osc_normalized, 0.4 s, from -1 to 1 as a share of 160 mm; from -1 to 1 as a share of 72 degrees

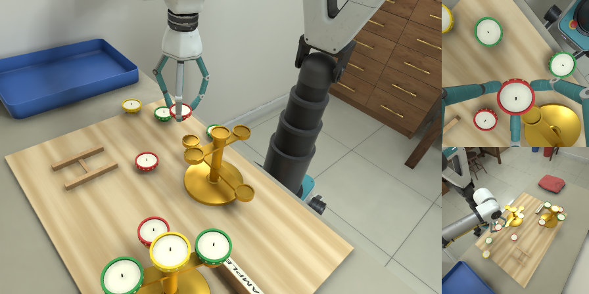R 408 -176 115, 0 0 -100, -15 99 0, 48, tips 0 -29 199, 26 15 199, -28 16 199. Base. Camera 876 246 572, -63 -39 -67, -61 79 11

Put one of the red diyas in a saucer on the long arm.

[0.114, 0.234, -0.090, -0.001, -0.001, 0.031, 0.61, 0.000, 0.000, 0.000, 0.000, 0.000, 0.000, 0.000, 0.000, 0.000, 0.000, 0.000, 0.000]
